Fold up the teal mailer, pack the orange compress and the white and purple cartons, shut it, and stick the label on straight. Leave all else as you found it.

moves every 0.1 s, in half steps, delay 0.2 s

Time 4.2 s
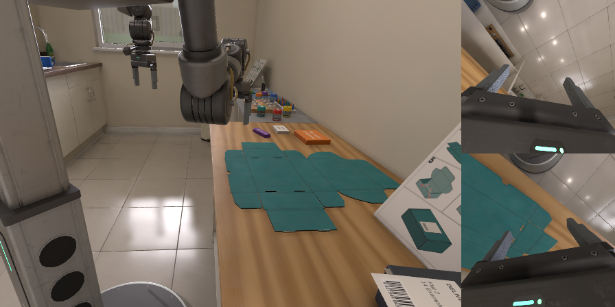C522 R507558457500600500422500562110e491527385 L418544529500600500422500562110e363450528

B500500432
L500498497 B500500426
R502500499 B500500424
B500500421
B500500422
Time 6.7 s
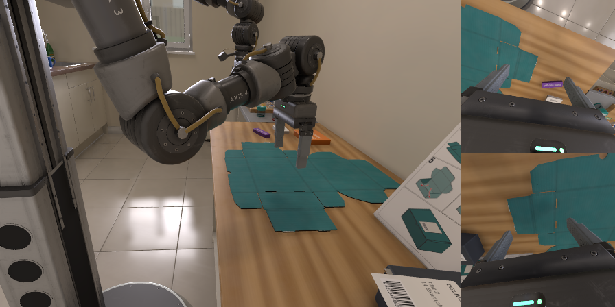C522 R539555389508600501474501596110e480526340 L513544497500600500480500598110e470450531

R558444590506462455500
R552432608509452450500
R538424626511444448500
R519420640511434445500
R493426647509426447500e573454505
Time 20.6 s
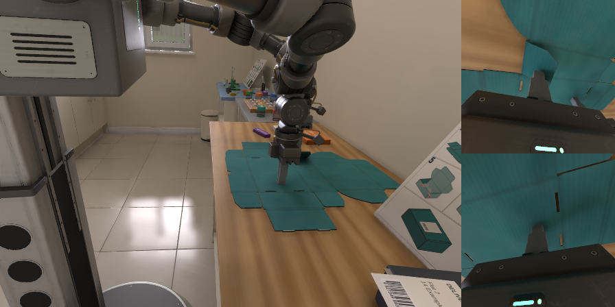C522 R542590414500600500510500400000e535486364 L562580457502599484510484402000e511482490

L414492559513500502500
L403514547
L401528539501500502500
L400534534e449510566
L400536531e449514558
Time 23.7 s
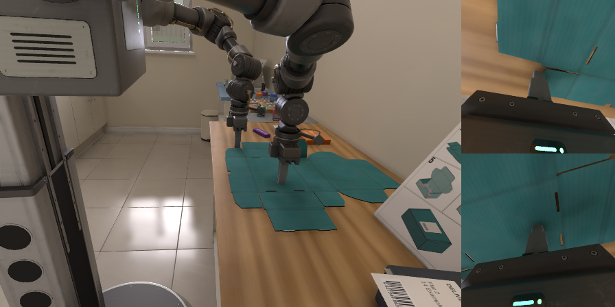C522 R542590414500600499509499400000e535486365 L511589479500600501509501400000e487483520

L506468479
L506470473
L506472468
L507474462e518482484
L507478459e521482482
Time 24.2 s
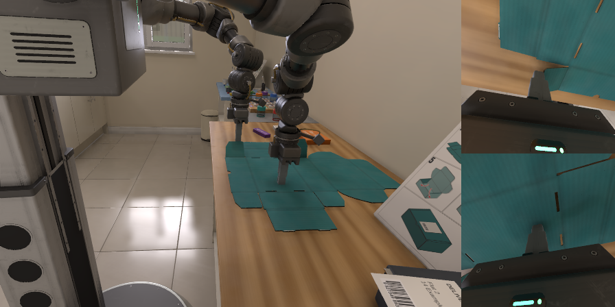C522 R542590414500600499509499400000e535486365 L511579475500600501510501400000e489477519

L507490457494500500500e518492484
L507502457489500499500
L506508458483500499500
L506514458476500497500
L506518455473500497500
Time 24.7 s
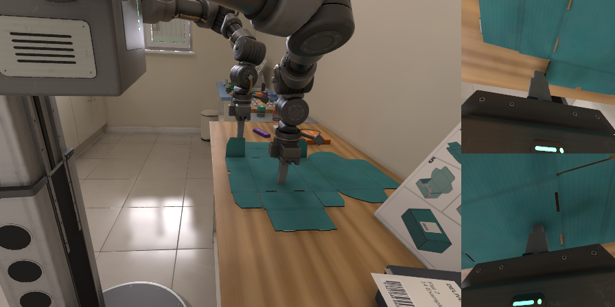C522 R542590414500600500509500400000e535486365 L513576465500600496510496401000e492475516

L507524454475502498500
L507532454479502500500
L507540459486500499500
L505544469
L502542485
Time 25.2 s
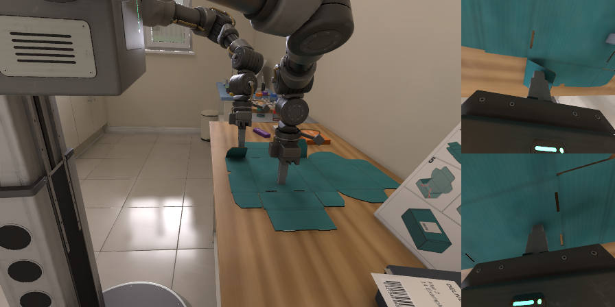C522 R542590414500600499509499400000e535486365 L514584452502597475509475404000e490485517

L502530496
L503516500
L502494506504500502500e509488495
L501466513511500501500e516460494
L500440527518500503500
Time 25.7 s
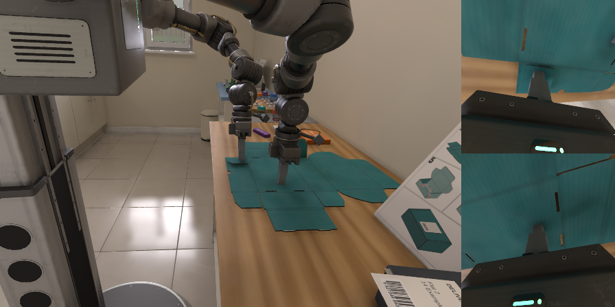C522 R542590414500600499509499400000e535487365 L514589449503597475509474404000e491490516

L500428545524500503500
L510436566527500503500
L531450584527500503500
L544476597518500503500
L543502601510500502500
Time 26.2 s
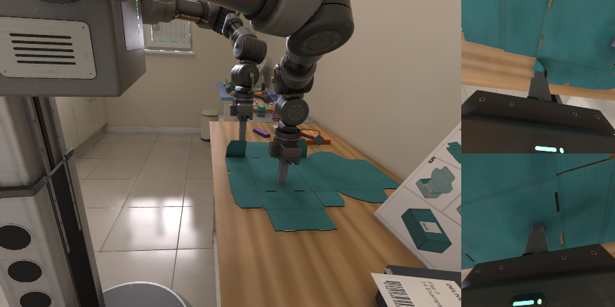C522 R542590414500600500509500400000e535487365 L515573461501600493509493401000e494476514

L535522604e468500530
L531530603
L533532601
L533534601
L538542592
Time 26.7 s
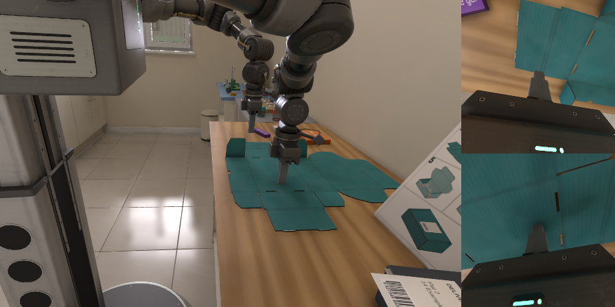C522 R542590414500600499509499400000e535486365 L524576487500600500509500400000e488472520

L545558572
L538552547
L520526520
L508506503
hold
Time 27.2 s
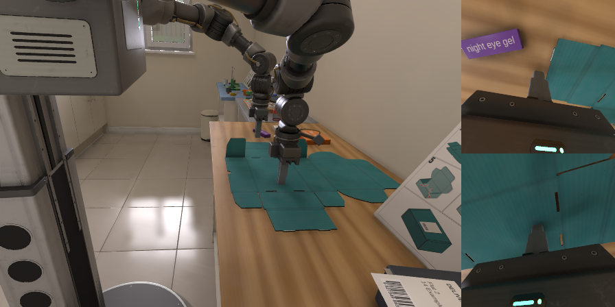C522 R542590414500600499509499400000e535486365 L533587506500600500509500400000e487480521

hold
hold
hold
L503504500
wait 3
L502514499
R503514503502498499500 L500526494
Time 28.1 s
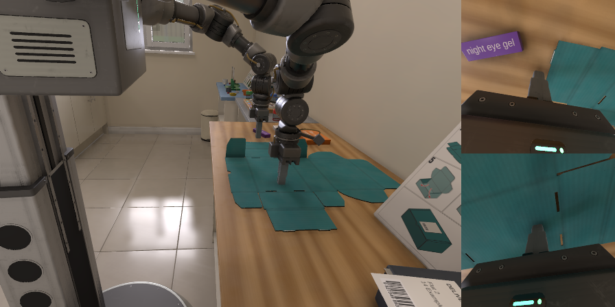C522 R542590414500600499509499400000e535486365 L533587506500600500509500400000e487480520

L502526493
L505518493
L505510493
L505510488
R503514503501500502500 L505510482
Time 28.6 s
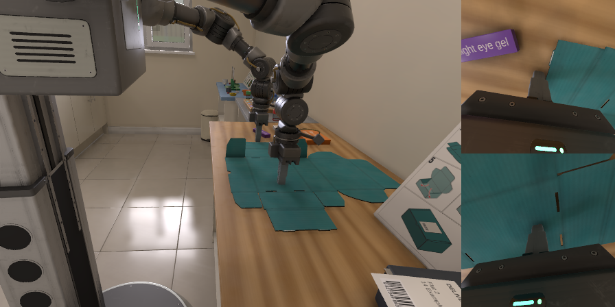C522 R542590414500600500510500400000e535486365 L533591505500600500509500400000e488483519

L506510479
L507508481
L505506485
L505502490
L505496490
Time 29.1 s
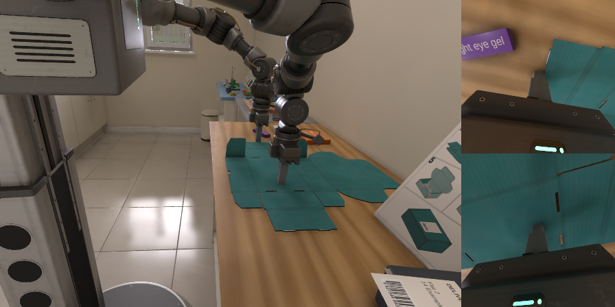C522 R542590414500600500510500400000e535486365 L534591503500600501510501400000e489483518

L505488490
L505480490
L505476488e500478503
L505472485
L506468479497500500500
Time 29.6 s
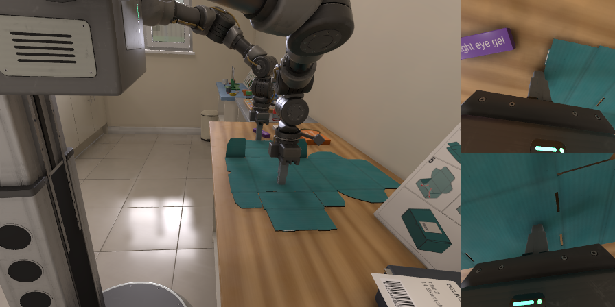C522 R542590414500600499510499400000e535486365 L534588503500600501510501400000e489480519

L506468473
L506468468
L507470462
L507474459
L507482457
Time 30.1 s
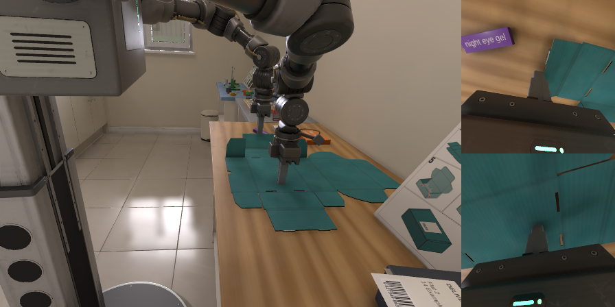C522 R542590414500600499510499400000e535486364 L534580499500600502510502401000e489475519

L507494454492500499500
L507506454489502499500
L507512459487500498500
L507510462486500499500
L504490465484500500500
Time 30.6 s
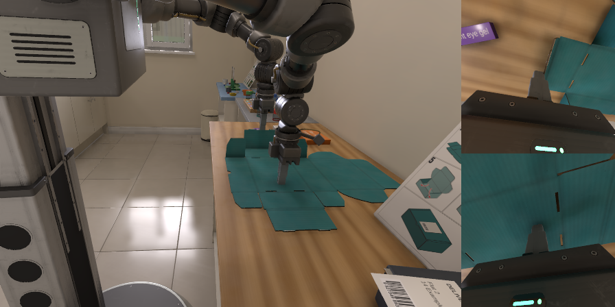C522 R542590414500600500510500400000e535486364 L535575488501600497510497401000e491474517

L505466464484500500500
L506454449483500499500
L509454431482500497500e502476499
L512468413480500499500e512492487
L513490399480502499500e521508476
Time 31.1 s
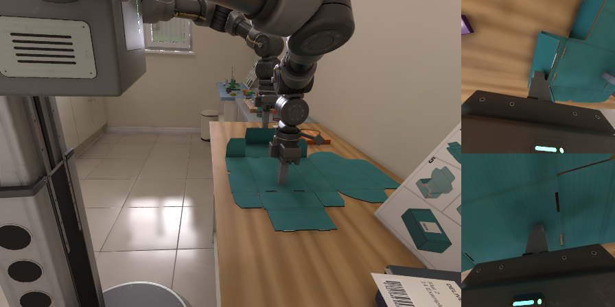C522 R542590414500600500510500400000e535486364 L536568476502598482510482402000e490471518

L513520393480502499500e530532471
L512540404483500499500
L510532441489498499500
L504510486
L500480527507500502500
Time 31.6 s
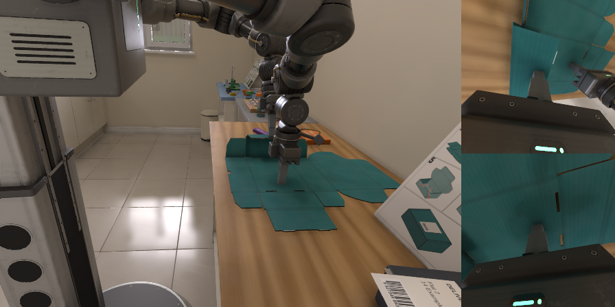C522 R542590414500600500510500400000e535486364 L539570450504594467509467406000e496478512

L497454551518500503500
L498436555523500502500
L498430549524500503500
L502438538522500504500
L503454524518500503500
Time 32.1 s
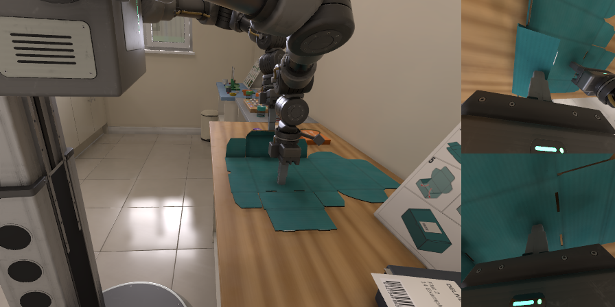C522 R542590414500600500510500400000e535487364 L538561457503597476509476403000e495470513

L502476511511500501500
hold
hold
hold
L504504502
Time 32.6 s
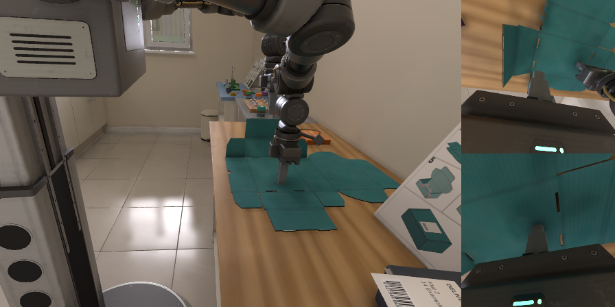C522 R542590414500600500510500400000e535487364 L537551462502599489510489401000e496460511

R503510500 L505508496501500502500
R512484489 L506534476507500502500
R526458472 L506562455511500501500e546526444
R552460441 L507576444514500501500
R571482417e529472432 L504578446514500501500
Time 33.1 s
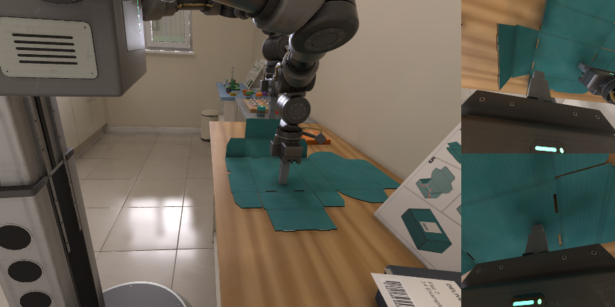C522 R545586412500600500510500400000e537483361 L538558458501600493510493401000e502463504

R579498408 L502584463
R579502408 L500592482
R575512413 L499596496
R565520422 L498588501
R538516449 L500554500
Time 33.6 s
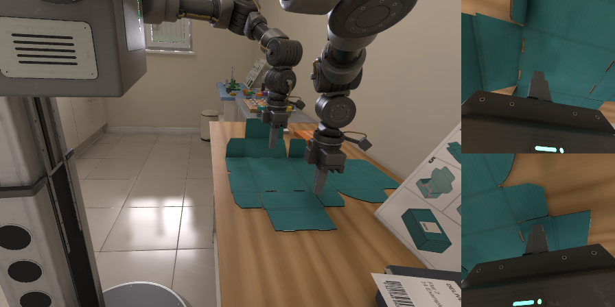C522 R563585391500600500510500400000e543479346 L539579450500600500510500400000e509475493

R513506481 L500518500
hold
hold
hold
hold
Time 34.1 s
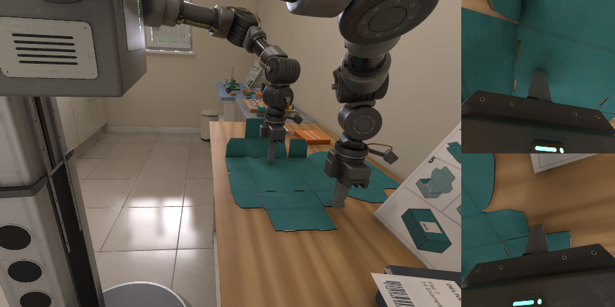C522 R570587382500600500510500400000e545481339 L539588450500600500510500400000e510484491

L500498497
hold
L497498500
hold
L500500500
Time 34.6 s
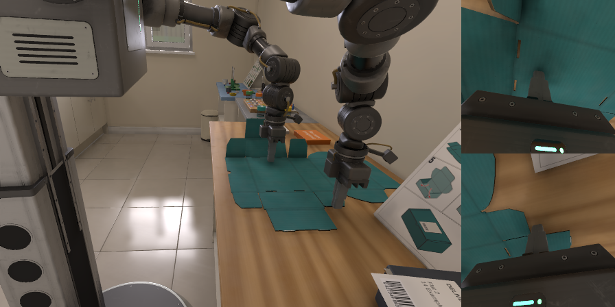C522 R570587382500600500510500400000e544481339 L539588450500600500510500400000e510484491

hold
R498506501 L500504500
R500518506 L500512500
R501522507 L500518500
R501518507 L500518500
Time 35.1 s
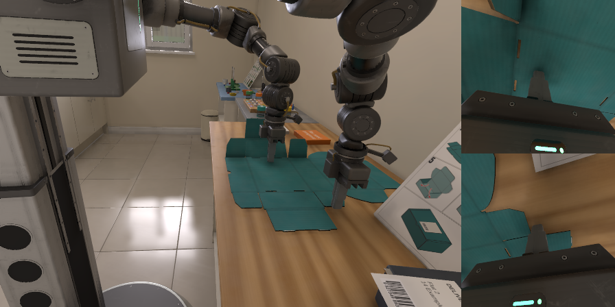C522 R570589383500600500510500400000e544482340 L539589450500600500510500400000e510485491

R499512508 L501516502
R501508510e497516505
R501504513e497514503
R502504514
R502504511
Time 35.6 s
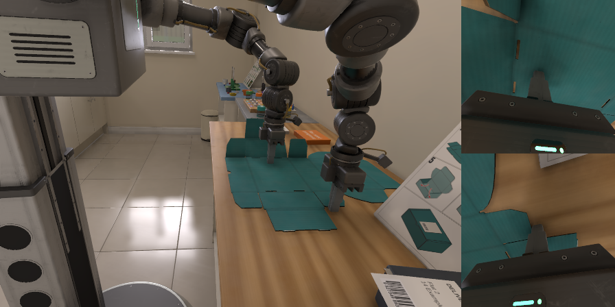C522 R569591385500600500510500400000e543486342 L539590450500600500510500400000e510486490

R501502510
R501498510
R501494510
R501488510 L500516500500500500500
R501484510
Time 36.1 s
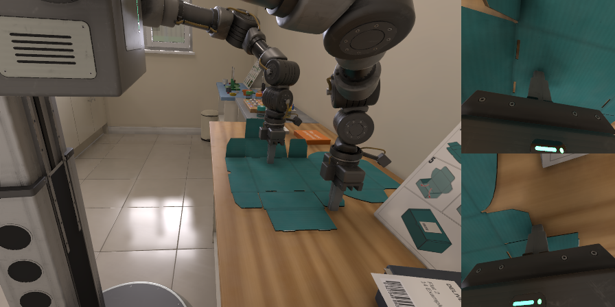C522 R570591385500600499510499400000e543486343 L539590450500600500510500400000e510486490

R501480513
R500476516
R500472518
R500468524
R498468531
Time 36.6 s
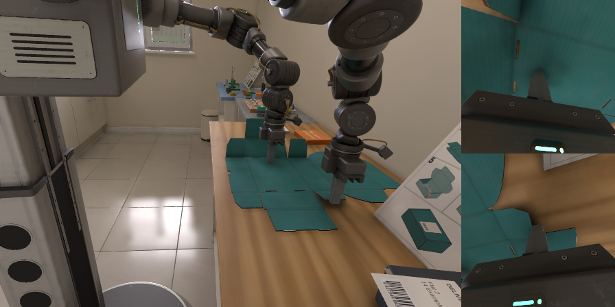C522 R570586386500600499510499400000e544483343 L539590450500600500510500401000e510486490

R498470537
R497476540
R497480542
R497490545506500500500
R497502548511498501500
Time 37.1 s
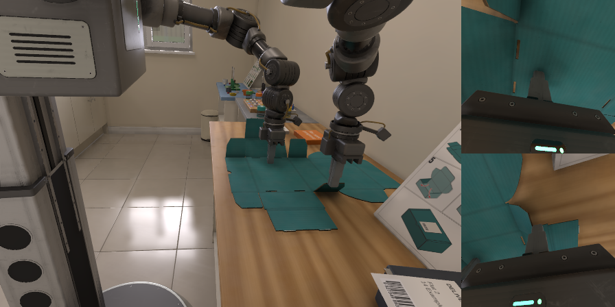C522 R569576393500600499510499400000e543477347 L539590450500600500510500401000e510486490

R500510545515500502500
R500512545524500503500
R498518547527500503500
R498524547525500502500 L500516500
R498532547520500501500
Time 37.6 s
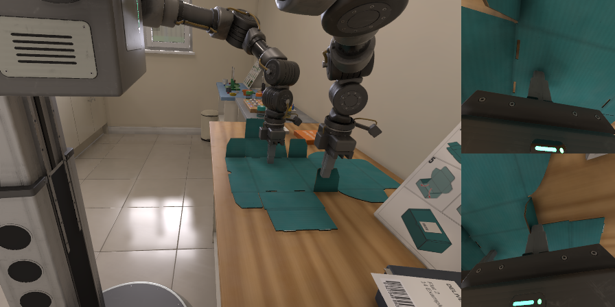C522 R568577404499599513510513401000e543479348 L539590450500600500510500401000e510486490

R497540542511500501500
R499544533506500500500
R500542518
R501530507
R503516503
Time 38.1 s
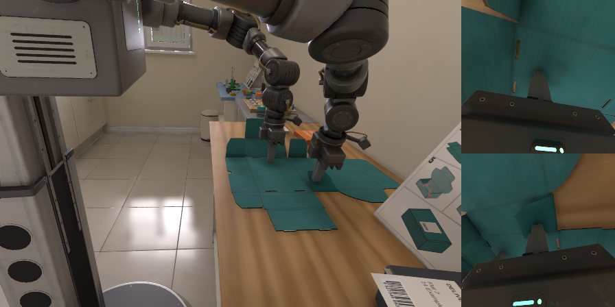C522 R567588415498597526510526404000e540490350 L539590450500600500510500401000e510486490

R503492497496500501500
R504464489489500499500
R505440475482500497500
R507428457475500498500
R491436438473500500500e508428493
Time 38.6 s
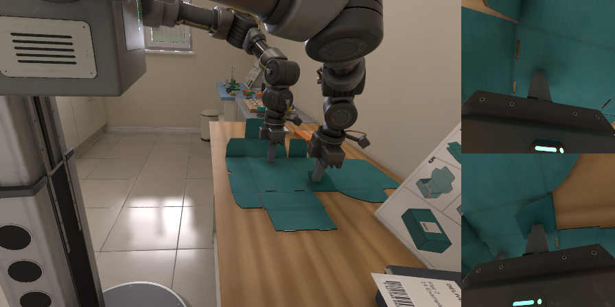C522 R567584413498598521510521403000e540488352 L539590450500600500510500401000e510486490

R464452425475500498500
R437476422480500499500
R418502431
R409522441
R406532450
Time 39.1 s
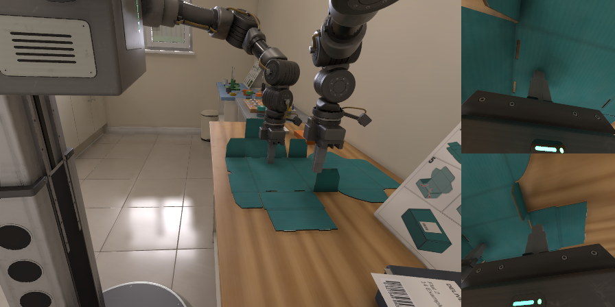C522 R557571396501600501510501401000e543472345 L539590450500600500510500401000e510486490

R405534452e505518464
R407534451
R411542456
R416556465
R438550477
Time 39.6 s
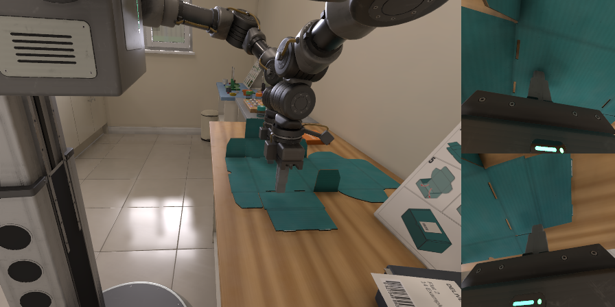C522 R532579382501600500510500401000e546477333 L539590450500600500510500401000e510486490

R472524492
R496506501
hold
R503502500
hold
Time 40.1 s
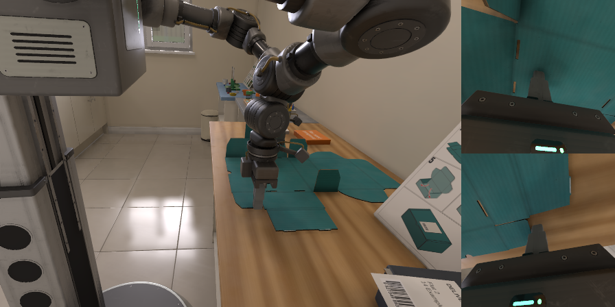C522 R521587378500600500510500401000e545486332 L539590450500600500510500401000e510486490

hold
R506502500
hold
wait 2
R504514502 L502516499
R507524505
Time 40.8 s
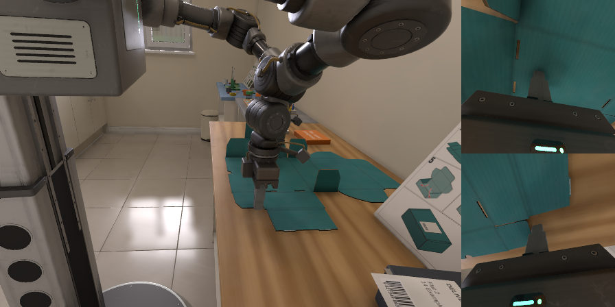C522 R521587378500600500510500401000e545486331 L539590450500600500510500401000e510486490

R505524506
R502518509
R501510510
R500506516
R500508518
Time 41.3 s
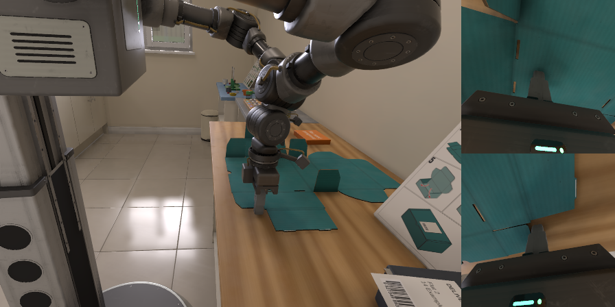C522 R522591378500600500510500401000e545489332 L539590450500600500510500401000e510486490

R500506516 L503516497
hold
R502502509
R502498509
R502494509
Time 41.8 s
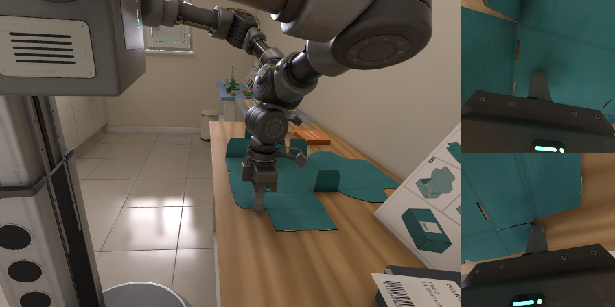C522 R522591380500600499510499401000e544489335 L539590450500600501510501401000e510486490

R502486509
R502482511
R503478513
R503472516
R500468521
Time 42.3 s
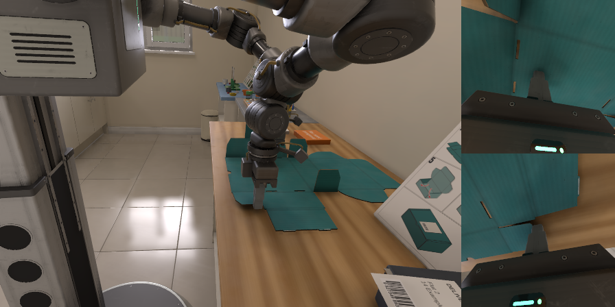C522 R521588381500600499510499401000e544487335 L539590450500600501510501401000e510486490

R501468526
R501470531e498474523
R500472537e497472530
R500476540e497478527
R500482543
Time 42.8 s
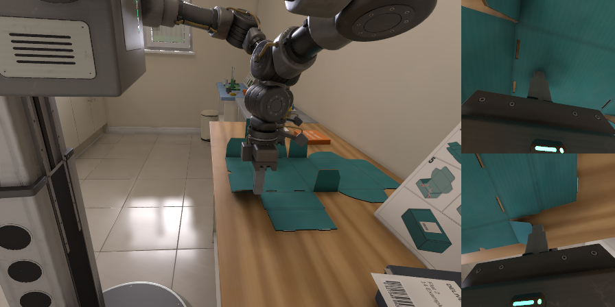C522 R521579385500600499510499401000e545479340 L539590450500600501510501401000e510486490

R500494548508500501500
R500502545514500501500
R500510543520500501500 L502516499
R500516543525500502500
R498522547527500503500
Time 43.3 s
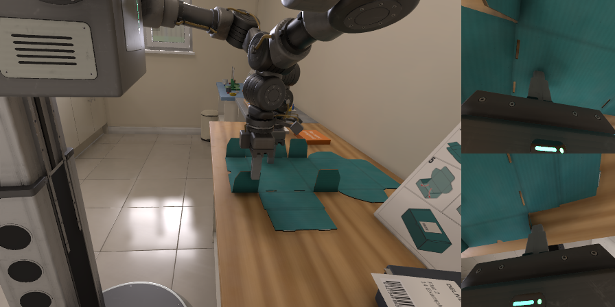C522 R520576396500600506510506401000e544478343 L539590450500600500510500401000e510486490

R498528549524500503500
R498536547515500502500
R499542538508500501500
R500544524
R502538511
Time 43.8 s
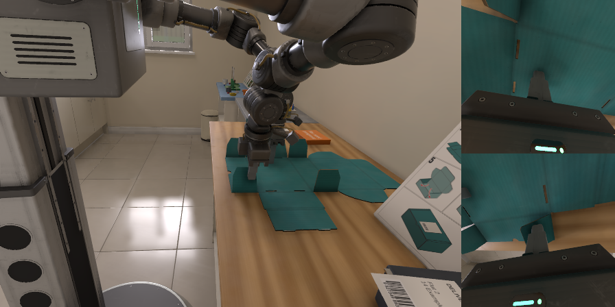C522 R519584408498597524510525404000e544488339 L539590450500600500510500401000e510486490

R503522503
R502504499
R502478493493500501500
R504450483484500500500e505442524
R505432466477500498500
